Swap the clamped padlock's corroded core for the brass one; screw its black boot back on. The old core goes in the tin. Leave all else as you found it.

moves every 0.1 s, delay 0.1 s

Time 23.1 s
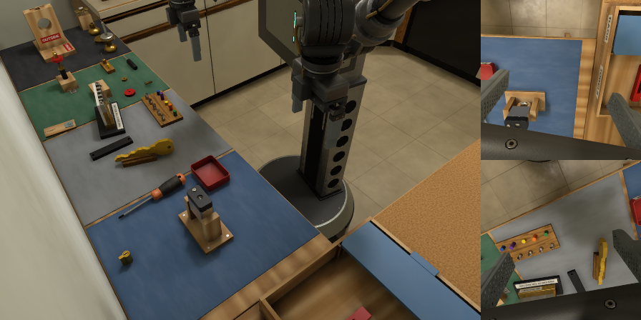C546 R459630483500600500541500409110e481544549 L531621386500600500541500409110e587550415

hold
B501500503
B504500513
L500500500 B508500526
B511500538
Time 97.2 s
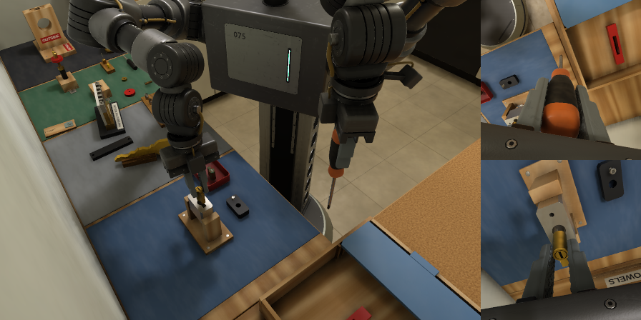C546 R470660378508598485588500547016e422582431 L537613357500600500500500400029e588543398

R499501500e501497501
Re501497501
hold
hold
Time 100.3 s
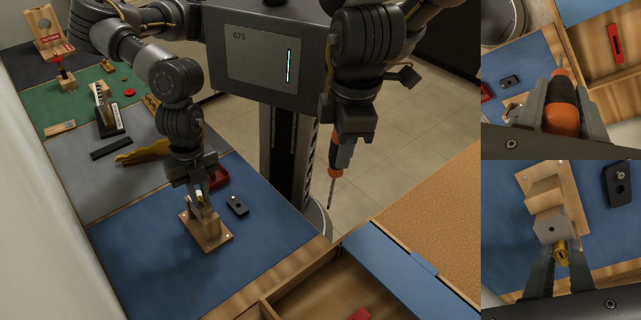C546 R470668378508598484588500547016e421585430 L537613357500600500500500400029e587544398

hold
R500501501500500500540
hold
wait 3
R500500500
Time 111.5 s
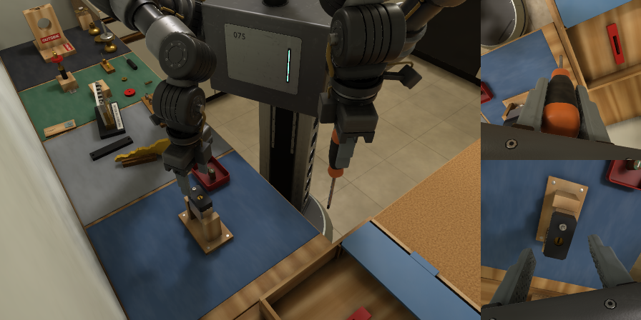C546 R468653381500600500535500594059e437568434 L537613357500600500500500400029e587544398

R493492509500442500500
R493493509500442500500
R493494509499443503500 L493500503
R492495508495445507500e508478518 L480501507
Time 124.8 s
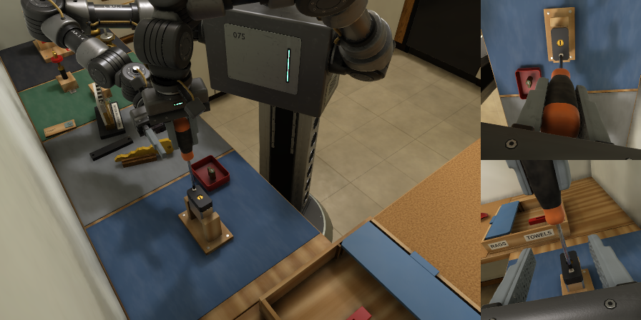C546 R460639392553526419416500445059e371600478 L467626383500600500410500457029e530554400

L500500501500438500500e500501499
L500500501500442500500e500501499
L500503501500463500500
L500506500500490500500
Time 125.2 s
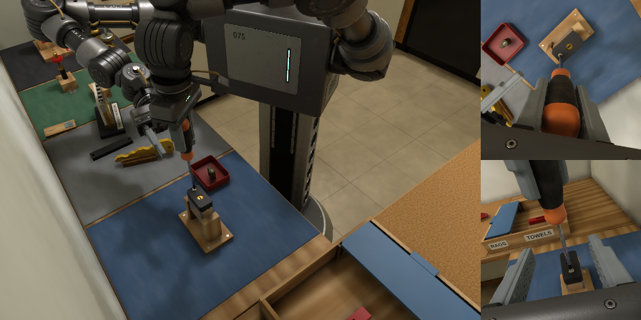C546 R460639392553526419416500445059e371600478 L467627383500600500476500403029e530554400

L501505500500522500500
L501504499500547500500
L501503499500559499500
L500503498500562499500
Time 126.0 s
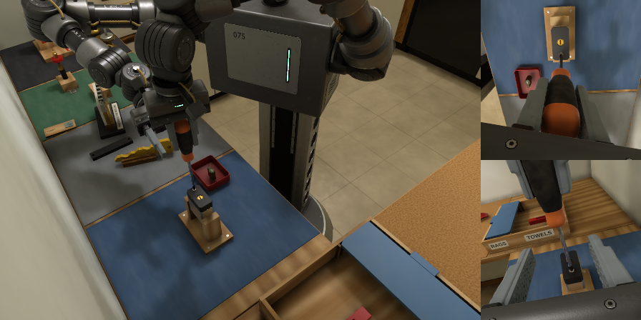C546 R461639392553526419416500445059e371600478 L467628383500600500403500476029e532550404

L499503499499563499500e498496509
L499503499499563499500e497500504
L499503499499563499500e498501501
L499503499500563500500e499501500
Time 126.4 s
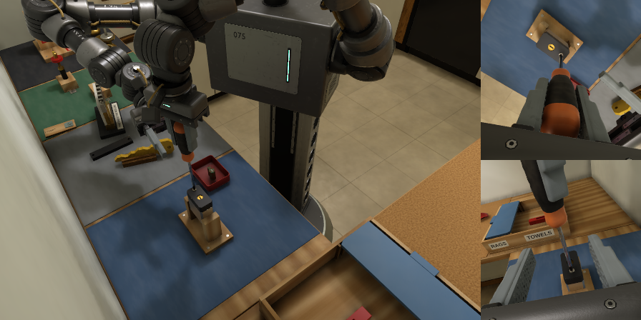C546 R461639392553526419416500445059e371600478 L467628383500600500420500560029e531548407

L500503499500563500500e500500500
L500503500500563500500e501500500
L500503500500563500500e501500500
L499503500500563500500e500500500
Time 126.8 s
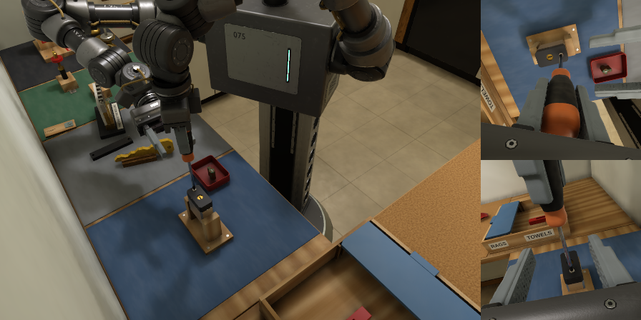C546 R461639392553526419416500445059e371600478 L466628383500600500496500600029e531548408

L500503500500563500500e501500499
L500503501500563500500e501501498
L500503500500563500500e501501498
L500503500500563500500e501501499
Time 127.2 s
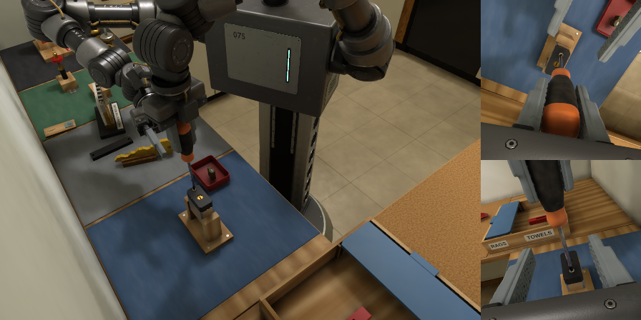C546 R461639392553526419416500445059e371600478 L466628384500600500576500565029e531547408

L501503500501563500500
L501503500501559500500
L500503500500538500500
L500503501500516499500
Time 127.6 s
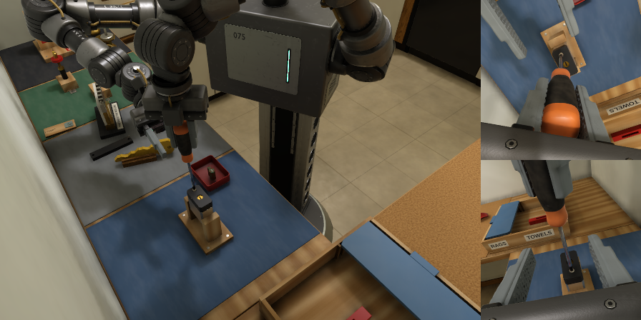C546 R461639392553526419416500445059e371600478 L467628383500600500599500485029e531546410

hold
hold
hold
L501498500
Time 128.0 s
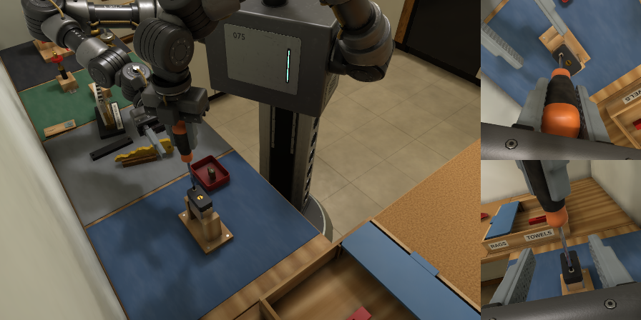C546 R460639392553526419416500445059e371600478 L466628384500600500596500472029e531546412

L501494500500497500500
L500494500500476500500
L499497500500453500500
L500500500500440500500
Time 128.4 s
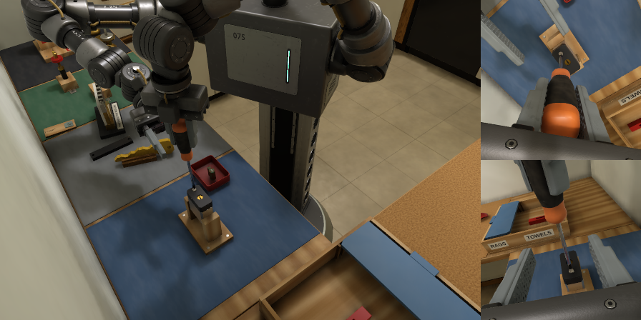C546 R460639392553526419416500445059e371600478 L466626384500600500599500484029e531546411

L500500499500439500500
L500500499500439500500
L500500499500438500500
L500500500500438500500
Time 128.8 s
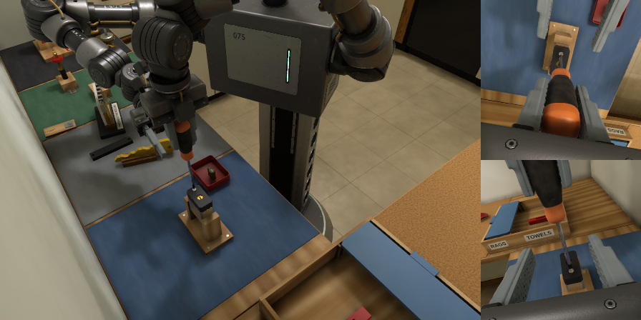C546 R460639392553526419416500445059e371600478 L466626383500600500576500565029e531549406

L500500500500439500500
L500500499500439500500
L501500499500438500500e500505492
L501500500500439500500e501501497
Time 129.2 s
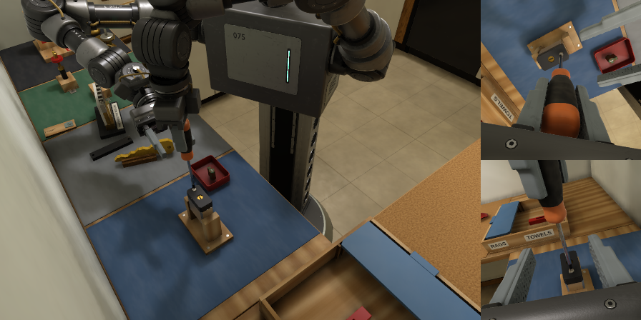C546 R460639392553526419416500445059e371600478 L466626383500600500508500600029e529554401

L501500500500438500500e501500499
L501500501500438500500e501500500
L501500500500438500500e501499500
L501500500500438500500e501499500
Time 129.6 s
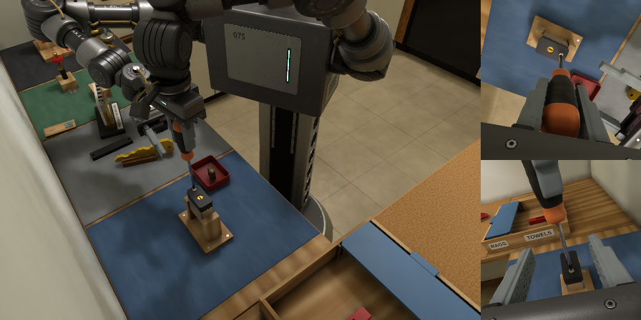C546 R461639392553526419416500445059e371600478 L466626383500600500421500561029e530554400

L501500500500438500500e501500500
L501500501500439500500e501500500
L501499501500438500500e500500500
L501499501500438500500e500500500
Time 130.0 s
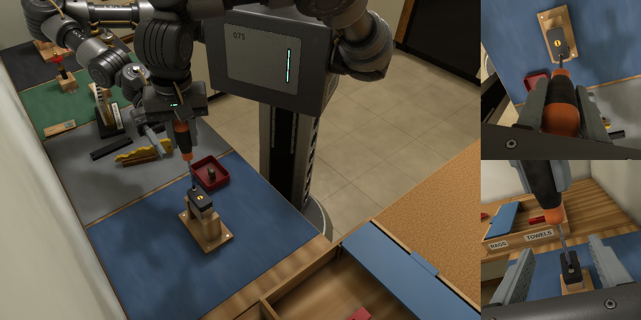C546 R460639392553526419416500445059e371600478 L467627383500600500403500477029e530554400

L501500501500438500500e500500500
L500500501500438500500e500500500
L500501501500442500500e500500499
L500504501501463500500
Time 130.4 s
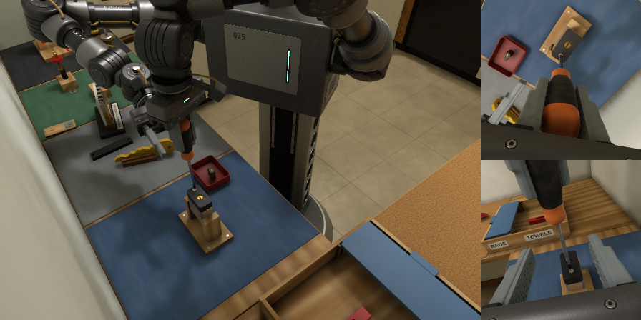C546 R460639392553526419416500445059e371600478 L467627383500600500456500410029e530554400

L500506500501489500500
L500505499500522500500
L501504499500547500500
L501503499500560500500
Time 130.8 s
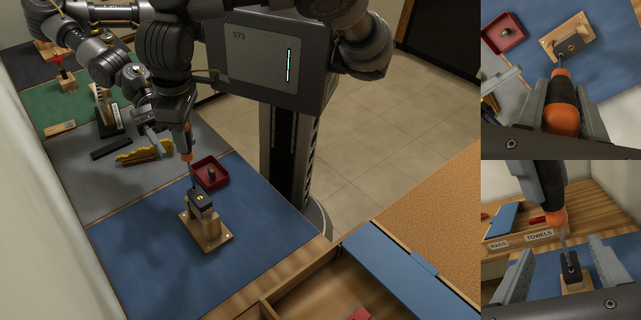C546 R461639392553526419416500445059e371600478 L467628383500600500475500403029e530554399

L500503499499562499500
L500503499499563499500
L500503499499563499500
L500503499499563499500
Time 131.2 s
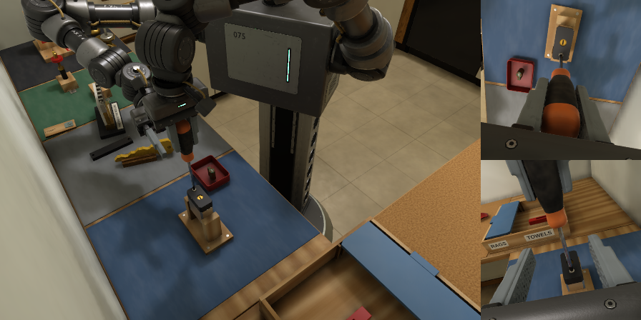C546 R461639392553526419416500445059e371600478 L467628383499600501410500456029e532551403

L500503499499563500500
L500503499499563500500e499496508
L499503499499563500500e498499505
L499503499499563499500e497501502
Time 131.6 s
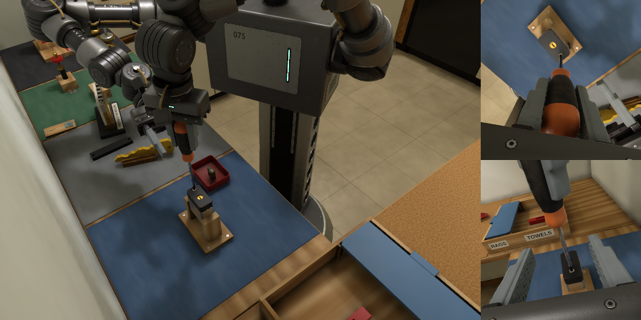C546 R461639392553526419416500445059e371600478 L467628383499600500409499542029e532548407

L499503499499563500500e498500501
L499503499500562500500e499500500
L499503500500563500500e499501499
L499503500500563500500e500501499
